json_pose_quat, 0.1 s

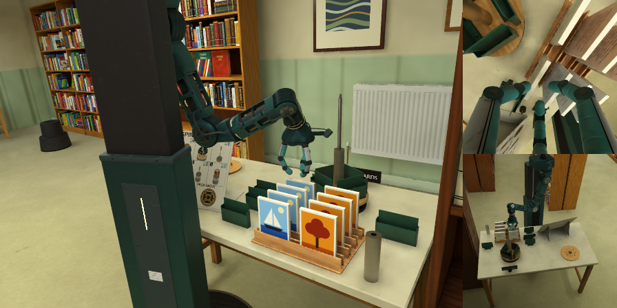R 130 -385 916, 0 0 -100, -94 34 0, 35, tips 0 -26 153, 22 13 153, -22 13 153. Base. Camera -884 -548 1333, 88 34 -32, 33 -94 -8
{"arm": {"position": [0.130, -0.385, 0.916], "rotation": [0.002, -0.576, 0.817, 0.002], "gripper": 0.035, "thumb": [0.000, -0.026, 0.153], "index": [0.022, 0.013, 0.153], "middle": [-0.022, 0.013, 0.153]}, "base": [0.000, 0.000, 0.000]}

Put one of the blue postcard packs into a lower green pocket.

{"arm": {"position": [0.132, -0.387, 0.890], "rotation": [-0.003, -0.579, 0.815, 0.000]}}
